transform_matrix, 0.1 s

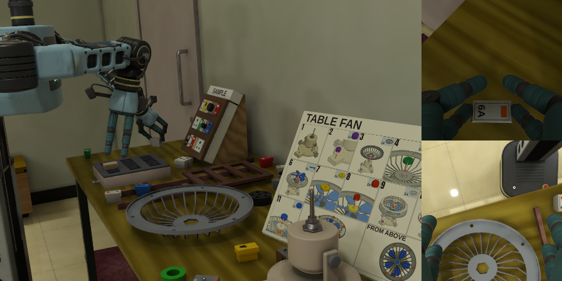R 284 -298 211, -26 0 -97, 0 100 0, 112, tips 19 -66 131, 19 66 131, -19 66 131, -19 -66 131. L 408 384 78, 40 45 -80, 75 -66 0, 15, tips 19 19 129, 19 -13 127, -19 -28 131, -19 29 131. Base. Camera 343 -1472 481, 14 96 -23, 99 -16 -6
right matrix: -0.966 0.003 -0.257 0.284 0.002 1.000 0.002 -0.298 0.257 0.002 -0.966 0.211; gripper: 0.112; thumb: 0.019 -0.066 0.131; index: 0.019 0.066 0.131; middle: -0.019 0.066 0.131; ring: -0.019 -0.066 0.131
left matrix: 0.527 0.750 0.399 0.408 0.602 -0.661 0.449 0.384 0.601 0.004 -0.799 0.078; gripper: 0.015; thumb: 0.019 0.019 0.129; index: 0.019 -0.013 0.127; middle: -0.019 -0.028 0.131; ring: -0.019 0.029 0.131
base: 0.000 0.000 0.000

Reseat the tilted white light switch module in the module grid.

right matrix: -0.966 0.003 -0.258 0.285 0.002 1.000 0.003 -0.299 0.258 0.002 -0.966 0.211
left matrix: 0.282 0.936 0.210 0.386 0.750 -0.352 0.560 0.325 0.598 -0.001 -0.801 0.115; gripper: 0.036; thumb: 0.019 0.026 0.131; index: 0.019 -0.026 0.131; middle: -0.019 -0.025 0.131; ring: -0.019 0.026 0.132
